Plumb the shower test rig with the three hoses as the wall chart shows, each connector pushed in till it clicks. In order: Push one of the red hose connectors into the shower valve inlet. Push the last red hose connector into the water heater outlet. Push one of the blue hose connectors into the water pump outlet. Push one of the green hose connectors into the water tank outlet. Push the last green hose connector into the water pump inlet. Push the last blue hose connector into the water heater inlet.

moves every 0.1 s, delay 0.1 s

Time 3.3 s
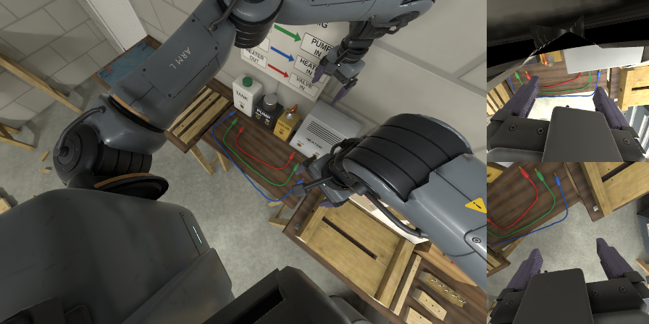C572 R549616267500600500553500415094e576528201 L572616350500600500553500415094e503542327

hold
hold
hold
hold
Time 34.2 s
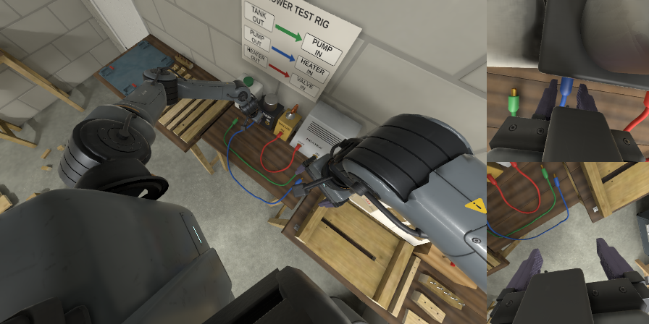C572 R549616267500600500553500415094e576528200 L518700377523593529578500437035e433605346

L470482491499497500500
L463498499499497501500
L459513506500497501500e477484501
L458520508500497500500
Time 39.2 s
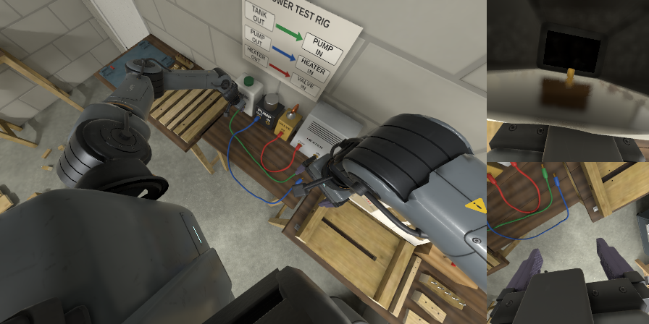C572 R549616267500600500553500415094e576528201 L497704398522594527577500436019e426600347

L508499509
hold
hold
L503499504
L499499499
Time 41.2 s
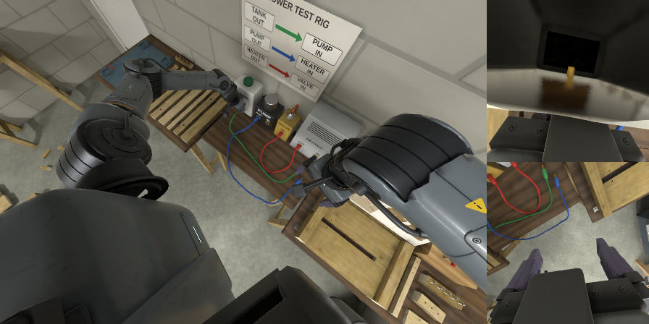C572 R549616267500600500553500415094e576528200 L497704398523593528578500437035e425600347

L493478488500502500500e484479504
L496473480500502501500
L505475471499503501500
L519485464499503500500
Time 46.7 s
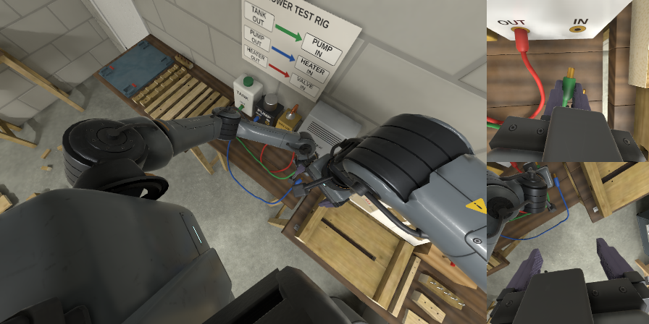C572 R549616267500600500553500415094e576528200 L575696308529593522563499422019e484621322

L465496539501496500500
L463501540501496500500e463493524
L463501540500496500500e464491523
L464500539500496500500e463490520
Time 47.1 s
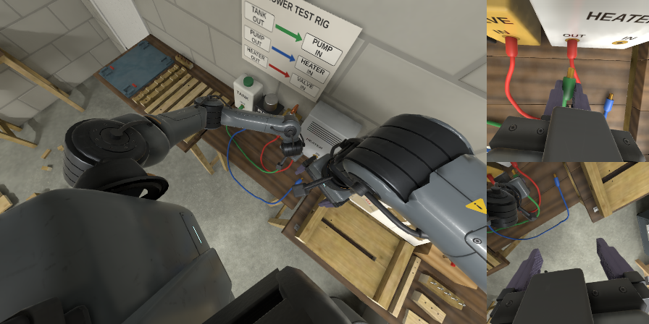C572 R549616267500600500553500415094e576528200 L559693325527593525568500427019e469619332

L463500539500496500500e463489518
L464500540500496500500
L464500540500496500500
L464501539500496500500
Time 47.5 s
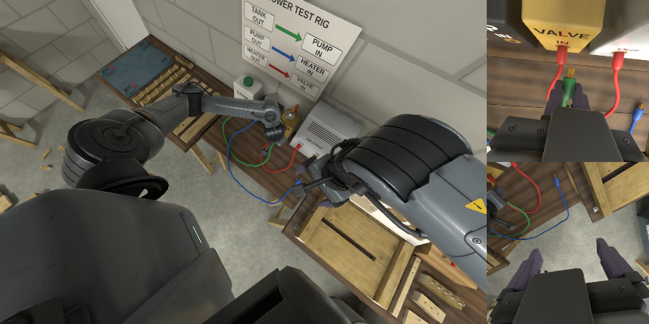C572 R549616267500600500553500415094e576528200 L543692342525593527573500431019e452614341

L465503538500496500500
L474512533500496500500
L484523525
L495526515
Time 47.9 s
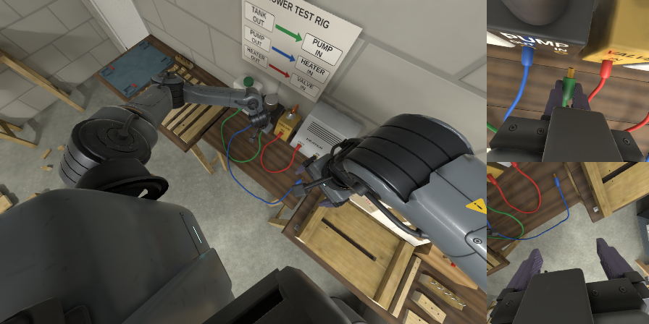C572 R549616267500600500553500415094e576528200 L528695359523593528577500436019e439609344

L501524508e506505497
L503514503
L501504500
hold
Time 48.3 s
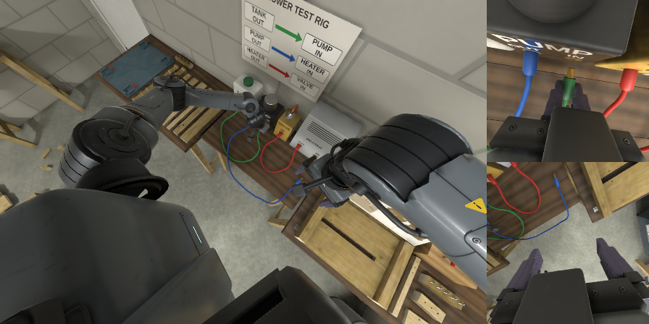C572 R549616267500600500553500415094e576528201 L528705363523593528577500436019e440611343

hold
hold
hold
hold
L503499504
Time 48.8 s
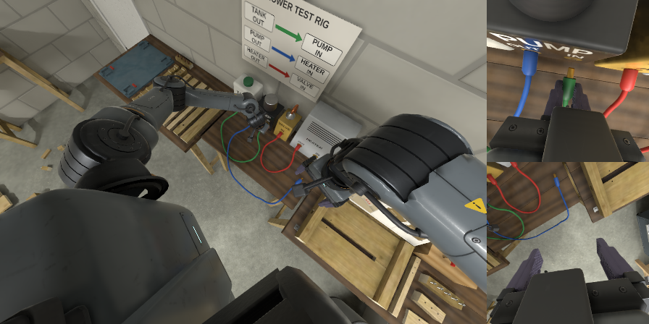C572 R549616267500600500553500415094e576528201 L528705363523593528577500436019e440611343

L505499507
L505499506
L504499505
L504499505
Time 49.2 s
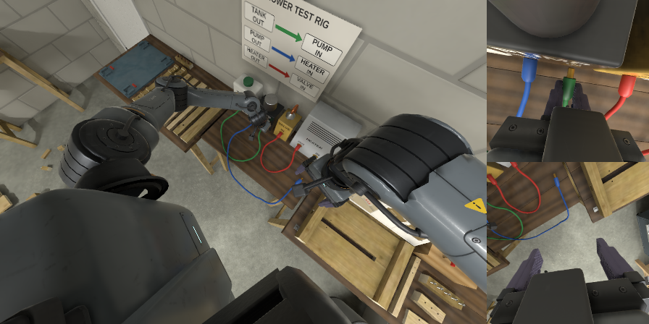C572 R549616267500600500553500415094e576528201 L529705365523593528577500436019e442611343

L504499505
L506500506
L508499509
L510499512
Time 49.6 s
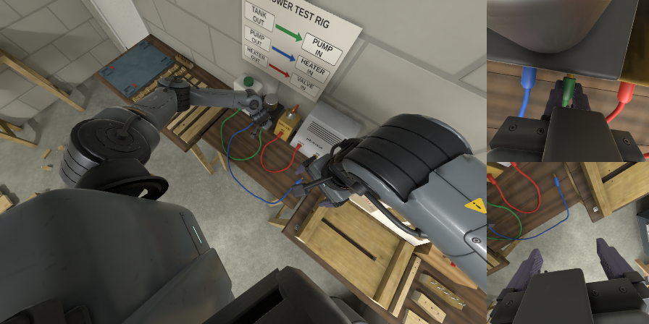C572 R549616267500600500553500415094e576528201 L531705368523593528577500436019e444612343

L511499513
L510499512
hold
hold
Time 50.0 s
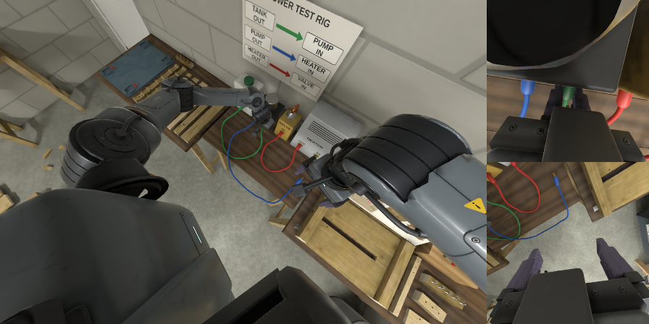C572 R549616267500600500553500415094e576528201 L533705369522594527577500436019e447612343

L503499504
L499499499
L499499498
hold
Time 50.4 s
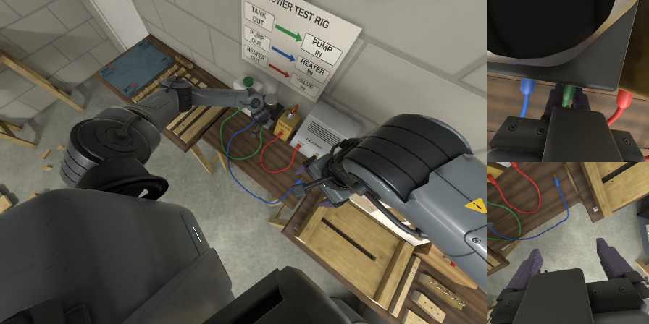C572 R549616267500600500553500415094e576528200 L532705369523593528577500436019e445612342

hold
L499499498500500499516
hold
hold
hold
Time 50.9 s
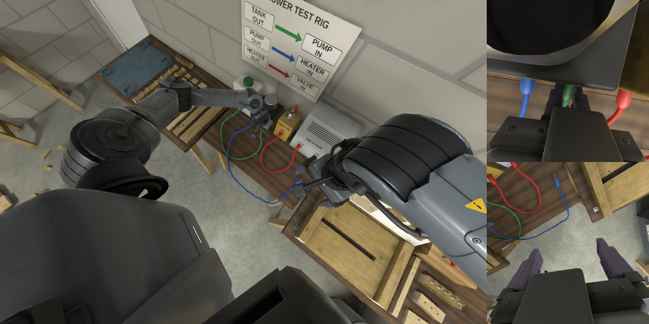C572 R549616267500600500553500415094e576528200 L532705369523593528577500437019e445612342

hold
hold
hold
hold
L496489495
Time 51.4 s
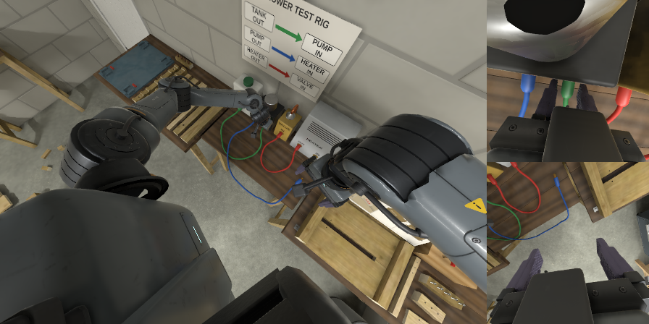C572 R549616267500600500553500415094e576528200 L532704369524593528577499436035e444612343

L492478488500501501500
L494473479500503501500
L501474469500503500500
L512485461500503500500e509502499
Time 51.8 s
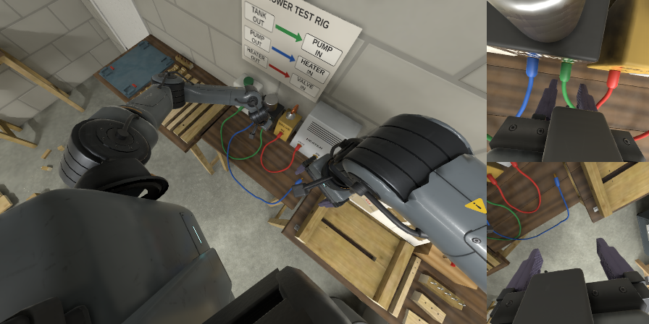C572 R549616267500600500553500415094e576528200 L530695361524593528575500434035e440609344

L522496457499503500500e522510494
L527501455499503501500e528515490
L527502456500502501500e530516488
L527501456500502500500e531515486
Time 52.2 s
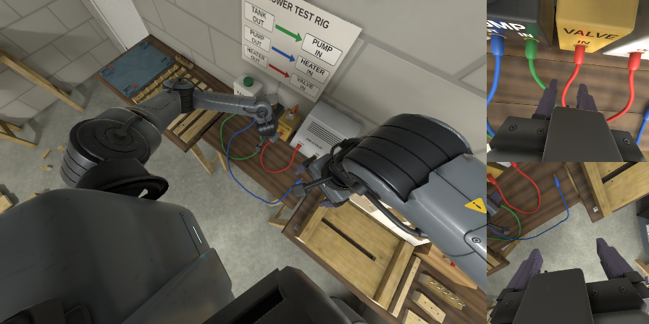C572 R549616267500600500553500415094e576528201 L539693342525593526573500431035e447613342

L526502456499503500500
L526501456499503500500
L526501456500503501500
L526501456500503501500
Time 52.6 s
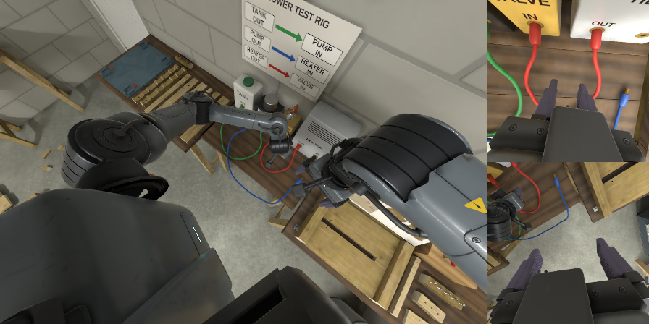C572 R549616267500600500553500415094e576528201 L551693323526594524570499428035e461619335

L525502457500503500500e533508478
L525505457500503500500e531506477
L525509458500502500500e529507475
L523518460499502500500e525506475
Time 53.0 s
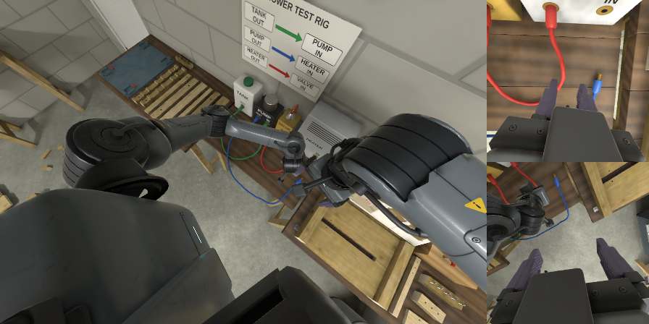C572 R549616267500600500553500415094e576528201 L563695303526594523566500425035e476624325

L520524465500503500500e521505477
L516521473500503500500e517503481
L511516481e512501487
L506509491
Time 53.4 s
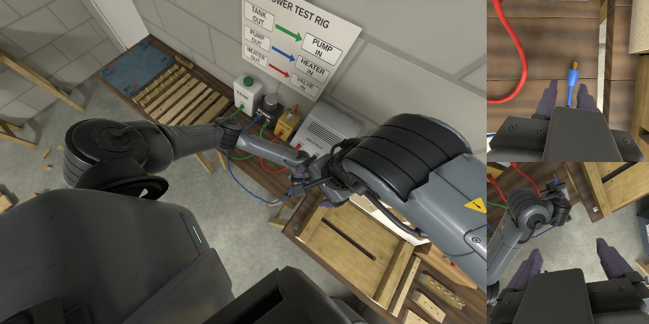C572 R549616267500600500553500415094e576528201 L571705288526594522564500423035e487626313

hold
L500500500
hold
L500501500
L501507502
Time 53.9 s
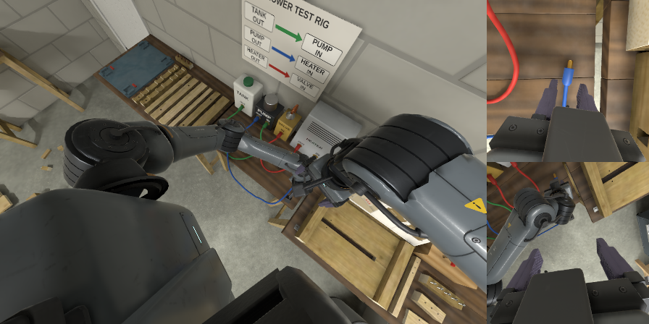C572 R549616267500600500553500415094e576528201 L572706287527594522564500423035e488626312

L503514504
L505517504501501499500
L506518504
L505517504
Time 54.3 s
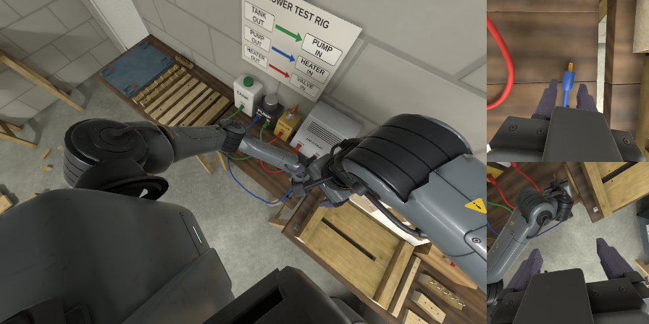C572 R549616267500600500553500415094e576528201 L573712289527594523563500422035e489626311

L504514503500500499500
L502508502
hold
hold
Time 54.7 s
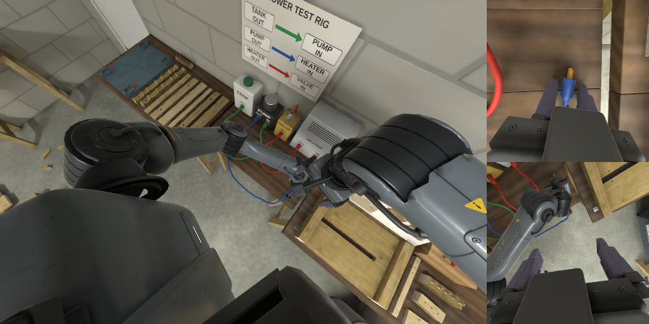C572 R549616267500600500553500415094e576528200 L575717290528593523563500422035e490626310

L500499500500500500465
hold
L500500500
hold
hold
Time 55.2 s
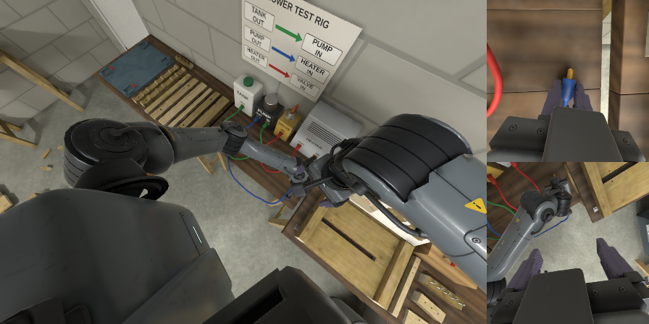C572 R549616267500600500553500415094e576528200 L575717290528593523563500422021e490626310

hold
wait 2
L500486500500498500500
L501473503500496500500
L510471516500493500500e505493505
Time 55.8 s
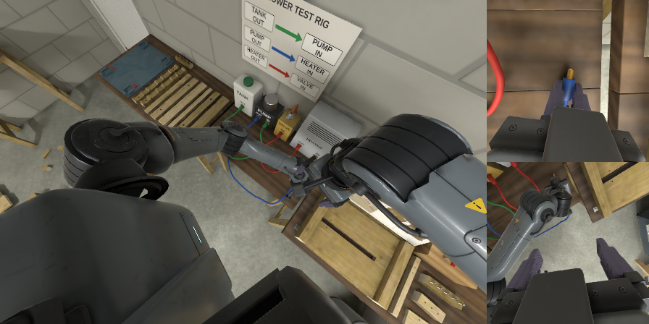C572 R549616267500600500553500415094e576528201 L575714290528593523564500423020e489626310

L518477530501491500500e512488503
L525486539501491500500e517486499
L526496541500492500500e519485496
L522499534500494499500e517486496
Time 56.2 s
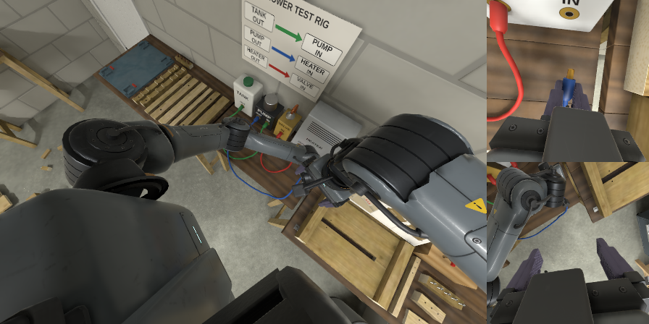C572 R549616267500600500553500415094e576528201 L583704304524593527574500432020e496620311

L516499526500496499500
L508500513
hold
L501500500501500500500
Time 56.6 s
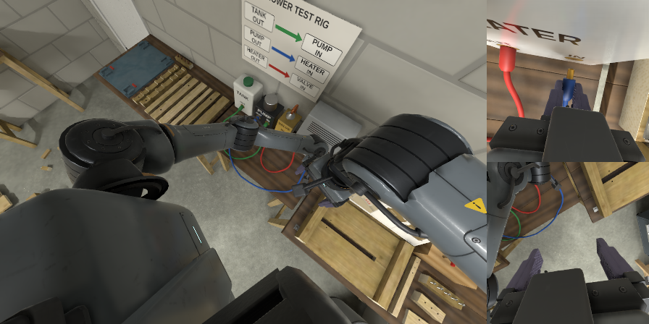C572 R549616267500600500553500415094e576528201 L589704313524593528577500436020e500617310

hold
hold
hold
L502500503
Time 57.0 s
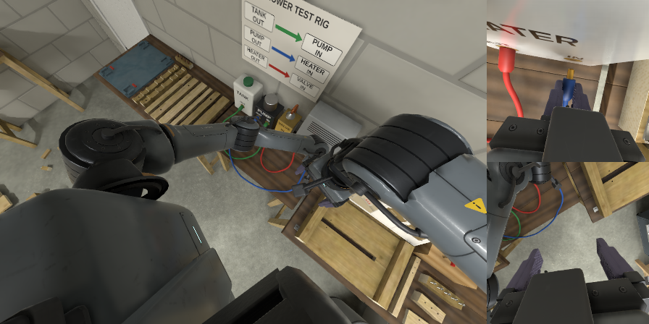C572 R549616267500600500553500415094e576528201 L589704313523593529577500436020e500617309

L505499507
L506499507
L504500505
L503500504
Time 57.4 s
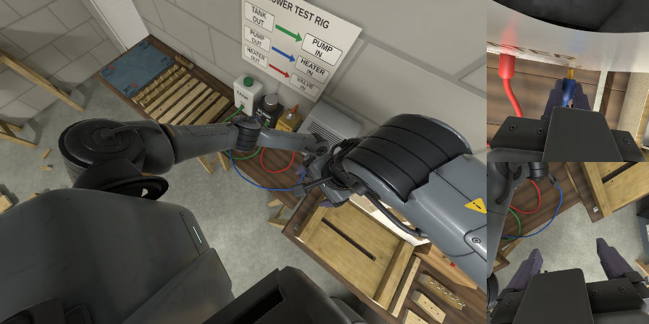C572 R549616267500600500553500415094e576528200 L591704316523593529577500436020e502616309

L504500504
L506500506
L508499510
L510499512
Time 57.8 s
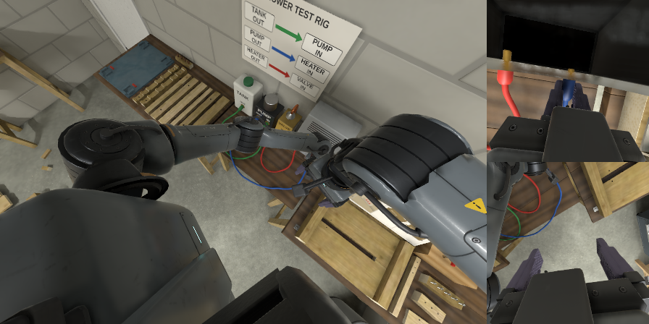C572 R549616267500600500553500415094e576528201 L593704317523593528577500436020e504614307

L510499513
L509499512
hold
hold
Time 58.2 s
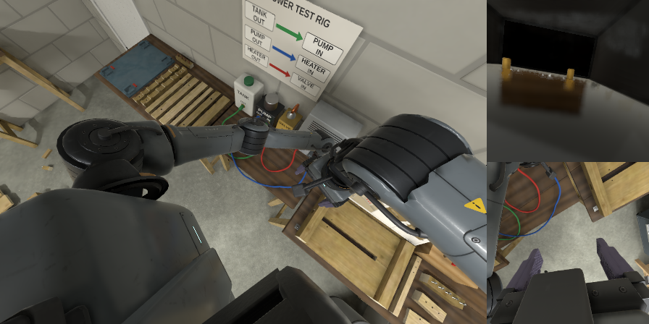C572 R549616267500600500553500415094e576528201 L594704319522593528577501436020e507612305

L503499504
L499499499
L498499498
hold
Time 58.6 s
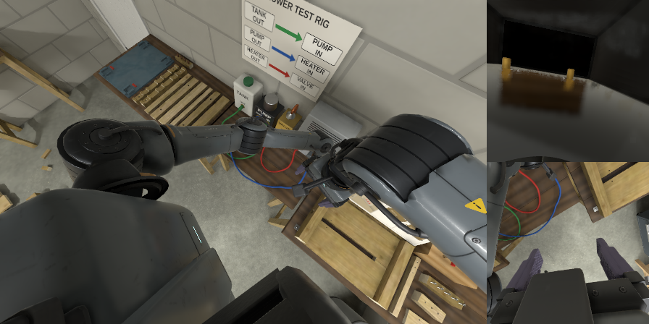C572 R549616267500600500553500415094e576528200 L594704319523593528577500436020e505613306

hold
L498499498500500500516
hold
L498499498
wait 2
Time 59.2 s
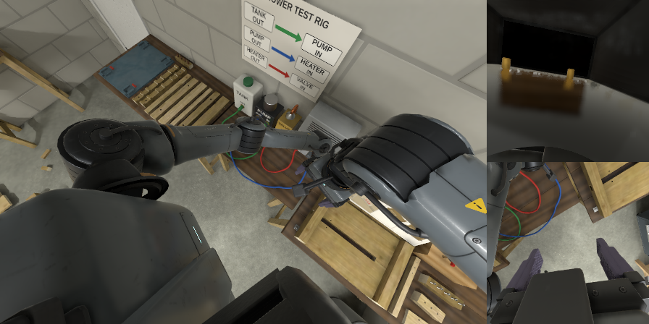C572 R549616267500600500553500415094e576528200 L594705319524593528577500436022e504614306

hold
L500499499
L496491495
L490481491500499500540
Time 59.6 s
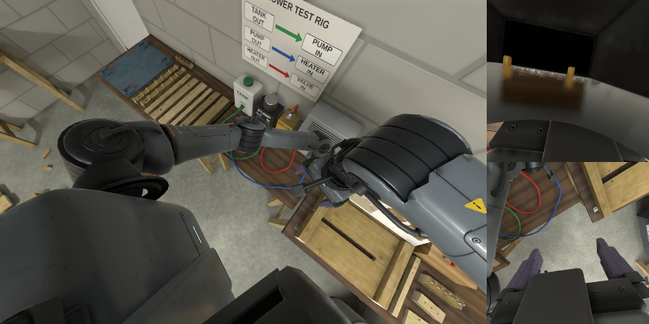C572 R549616267500600500553500415094e576528201 L594704318524593528577500436036e504614307

L482472491500499500540e482504522
L475468490500500500540e479505522
L468469493500500501540e476508519
L466472496500500501540e477509515
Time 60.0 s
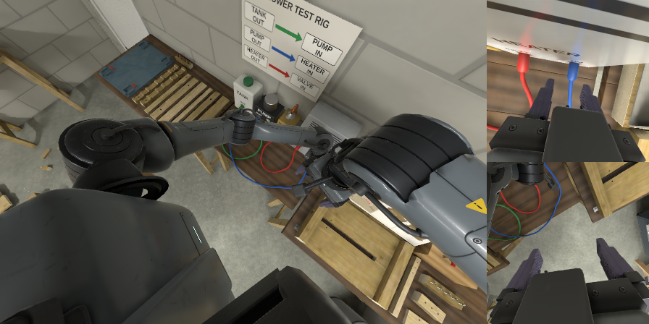C572 R549616267500600500553500415094e576528200 L586692314524593529577499437054e496616316

L471478500
L480485500
L490493500
L496498500
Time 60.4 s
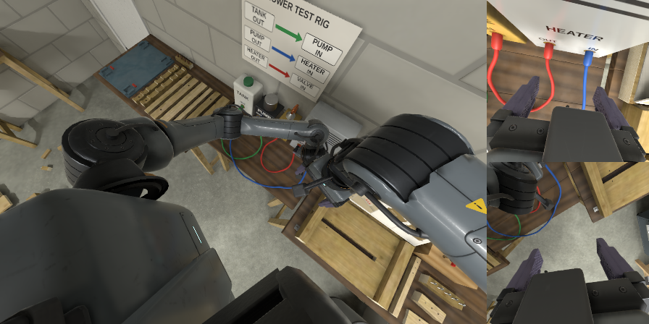C572 R549616267500600500553500415094e576528200 L574682313524593529577500437094e488619320

L499500500
hold
hold
hold
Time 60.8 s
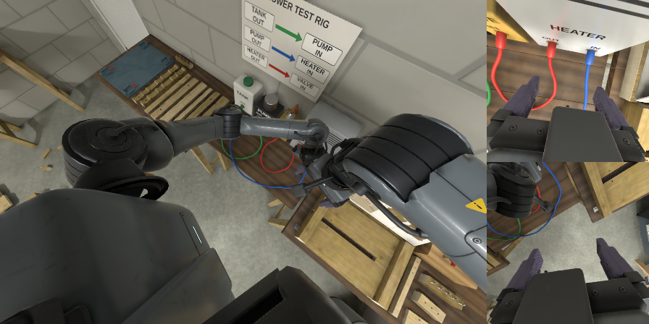C572 R549616267500600500553500415094e576528200 L573682313523593529577500437094e488619320

hold
hold
hold
hold
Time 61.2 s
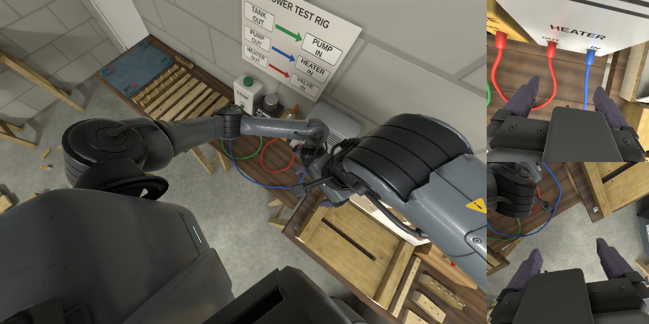C572 R549616267500600500553500415094e576528200 L573682313523593529577500437094e488619320

hold
hold
hold
hold
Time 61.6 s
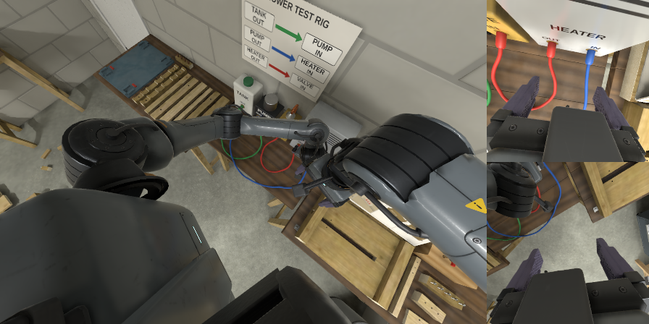C572 R549616267500600500553500415094e576528200 L573682313523593529577500437094e488619320

done
